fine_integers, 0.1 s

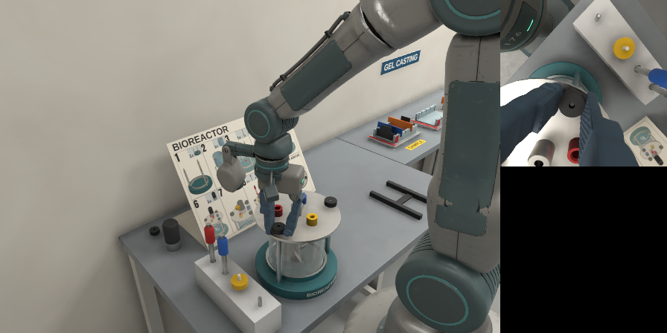R 366 48 184, 0 0 -100, 89 46 0, 26. Base. Camera -100 491 698, 67 -56 -49, -66 -75 -4
36635,4782,18406,16286,26860,50,2596,0,0,0

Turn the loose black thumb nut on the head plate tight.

36678,4182,18409,22589,21826,43,0,15,28,2
